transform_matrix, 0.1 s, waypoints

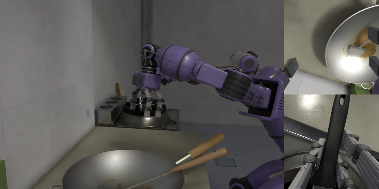R 748 -134 127, -11 53 -84, 96 28 5, 28. L 601 450 256, 12 13 -98, -76 64 0, 128. Camera 336 1398 532, 26 -94 -20, -96 -27 1
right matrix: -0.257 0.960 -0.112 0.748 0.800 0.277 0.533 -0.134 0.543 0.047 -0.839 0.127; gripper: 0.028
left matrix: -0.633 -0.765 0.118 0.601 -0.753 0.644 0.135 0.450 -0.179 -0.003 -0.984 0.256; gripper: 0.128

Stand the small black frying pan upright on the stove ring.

right matrix: -0.257 0.960 -0.113 0.748 0.795 0.276 0.540 -0.134 0.550 0.049 -0.834 0.127; gripper: 0.056
left matrix: -0.631 -0.766 0.119 0.601 -0.754 0.642 0.135 0.450 -0.180 -0.004 -0.984 0.256
